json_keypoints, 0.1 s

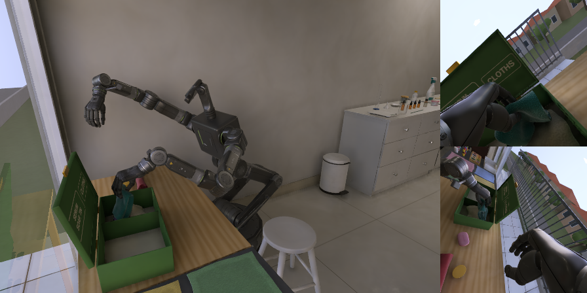R 694 -133 1074, 0 0 -100, 68 74 0, 28, tips 15 26 124, 21 68 126, 4 68 125, -13 69 122, -28 71 109. L 737 237 860, 33 -9 -94, -90 26 -34, 4, tips 18 -38 124, 22 -58 126, 5 -56 125, -13 -50 122, -27 -53 109. Base. Camera 978 1249 1419, -56 -75 -35, -80 60 -1
{"right": {"points": [694.9, -132.9, 1193.6, 678.4, -150.3, 1073.6, 710.6, -115.2, 1073.6], "thumb": [14.8, 25.6, 124.1], "index": [20.9, 68.1, 125.6], "middle": [4.2, 68.4, 125.5], "ring": [-12.6, 68.6, 121.6], "little": [-27.9, 70.6, 109.0]}, "left": {"points": [697.8, 247.8, 972.5, 726.4, 240.0, 855.6, 748.1, 233.8, 863.8], "thumb": [17.6, -37.9, 123.9], "index": [22.1, -58.1, 126.0], "middle": [4.6, -55.8, 124.8], "ring": [-12.7, -50.2, 121.7], "little": [-27.1, -52.6, 109.4]}, "base": [0.0, 0.0, 0.000]}

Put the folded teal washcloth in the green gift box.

{"right": {"points": [694.8, -132.7, 1193.6, 678.3, -150.3, 1073.7, 710.7, -115.1, 1073.6], "thumb": [14.9, 25.3, 124.2], "index": [20.9, 68.0, 125.6], "ring": [-12.6, 69.0, 121.6], "little": [-27.8, 70.8, 109.0]}, "left": {"points": [689.0, 250.0, 964.3, 719.1, 241.7, 848.1, 737.2, 236.4, 854.8], "thumb": [19.3, -67.1, 109.6], "index": [19.9, -38.9, 118.0], "middle": [4.9, -47.5, 120.9], "ring": [-12.7, -49.9, 121.7], "little": [-27.1, -52.5, 109.4]}, "base": [0.1, 0.0, 0.000]}
